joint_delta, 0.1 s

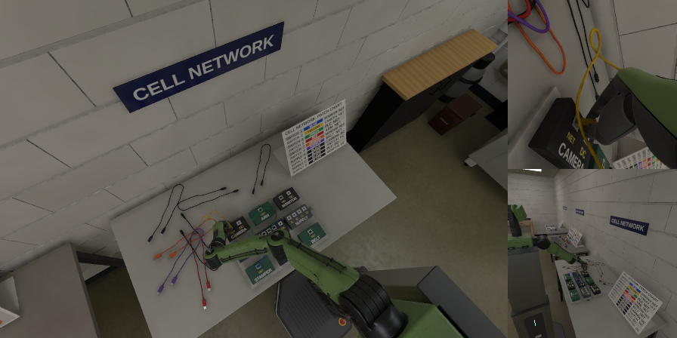R joints 4 46 60 -98 64, 230 -635 919, -65 4 -76, -10 -99 4, 0, tips 14 36 124, 16 56 126, 6 45 63, -10 43 56. Torso joints 858. Base. Camera 290 -386 2116, -26 -33 -91, -81 58 2

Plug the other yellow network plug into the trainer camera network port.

R499494497505503501t505534483i508463479m500500500r500499499 B500500500
